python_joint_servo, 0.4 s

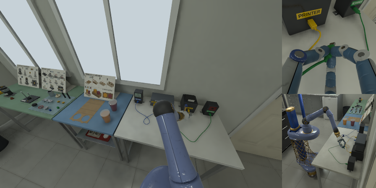R joints -29 59 -36 103 67 -23 95, 670 -148 85, 60 -62 -50, -78 -59 -20, 5, tips 0 -7 145, 7 7 143, -9 10 145. Torso joints 542. Base. Camera 25 167 780, 77 16 -62, 20 -98 0
arm.servo_j([-0.504, 1.023, -0.635, 1.799, 1.174, -0.393, 1.655])
arm.gripper.move(0.005)
arm.move_thumb(0.000, -0.007, 0.145)
arm.move_index(0.007, 0.007, 0.143)
arm.move_middle(-0.009, 0.010, 0.145)
torso.move(0.542)
base.move(0.000, 0.000, 0.000)

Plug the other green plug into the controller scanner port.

arm.servo_j([-0.287, 0.915, -0.353, 1.923, 0.546, -0.679, 2.159])
arm.gripper.move(0.000)
arm.move_thumb(0.000, 0.008, 0.135)
arm.move_index(-0.001, 0.004, 0.139)
arm.move_middle(0.007, -0.007, 0.132)
